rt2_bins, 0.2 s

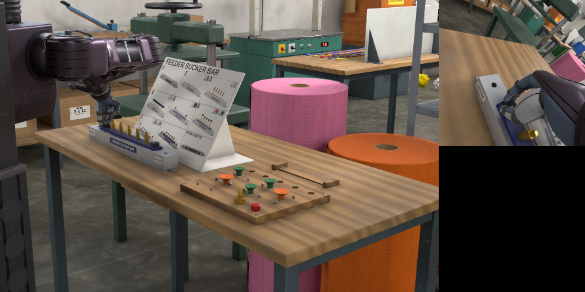R 540 127 65, -1 8 -100, 99 17 0, 10, tips 18 29 103, 20 48 104, 9 56 105, -9 36 47, -18 35 43. Base. Camera -1039 -1154 550, 85 46 -27, 48 -88 0

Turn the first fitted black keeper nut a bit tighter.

0 128 128 128 128 128 128 255 127 128 129 128 128 128 128 128 129 128 128 128 128 128 128 128 128 128
